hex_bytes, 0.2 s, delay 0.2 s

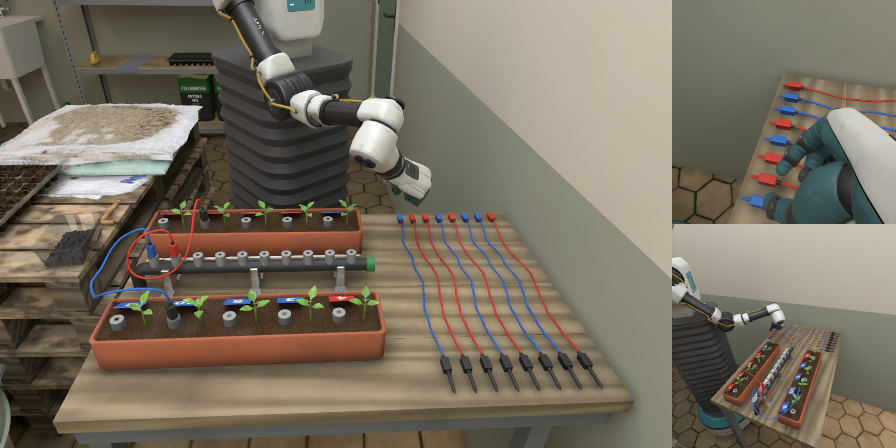R 166 487 914, -6 82 57, 100 9 -2, 9, tips 15 30 124, 15 64 126, 6 43 74, -10 40 66, -21 39 59. Base. Camera 586, 1 53 85, 100 -1 0

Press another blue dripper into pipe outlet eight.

7998138A180B7F97F3E8F800800800800800800800800800800800800800800800800800800
